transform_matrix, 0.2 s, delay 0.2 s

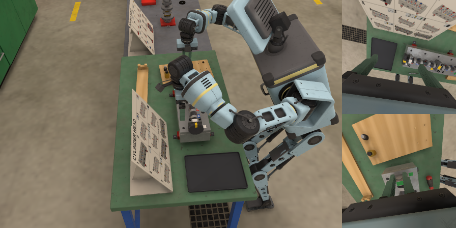R 472 -307 198, 0 0 -100, -100 0 0, 20. L 550 212 338, 0 0 -100, 0 -100 0, 110. Base. Camera 618 1098 1229, -2 -69 -72, -100 7 -4
right matrix: 0.002 -1.000 0.005 0.472 -1.000 -0.002 -0.001 -0.307 0.001 -0.005 -1.000 0.198; gripper: 0.020
left matrix: 1.000 0.000 0.000 0.550 0.000 -1.000 -0.002 0.212 0.000 0.002 -1.000 0.338; gripper: 0.110
base: 0.000 0.000 0.000

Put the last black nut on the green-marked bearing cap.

right matrix: 0.597 -0.802 0.004 0.405 -0.802 -0.597 0.000 -0.409 0.002 -0.003 -1.000 0.194
left matrix: 1.000 0.000 0.000 0.550 0.000 -1.000 -0.001 0.212 0.000 0.001 -1.000 0.338
